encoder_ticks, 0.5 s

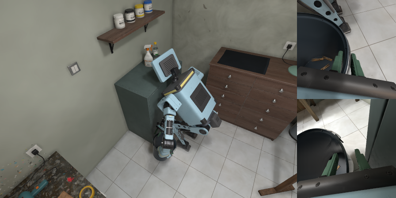R joints 65 -13 -99 56 -6 -17 -139, 285 291 290, 16 79 -59, 97 -24 -6, 46. L joints -5 55 -23 83 -72 46 -163, 29 374 249, -23 -63 -74, -87 48 -13, 22. Torso joints 125. Camera -356 1121 1949, 46 -54 -70, -82 -57 -9
2787,1898,924,2685,1977,1858,463,46,1992,2675,1789,2996,1227,2566,194,22,125

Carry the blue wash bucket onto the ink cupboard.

2772,1891,940,2659,1946,1883,462,46,2007,2669,1779,2983,1224,2587,187,0,125
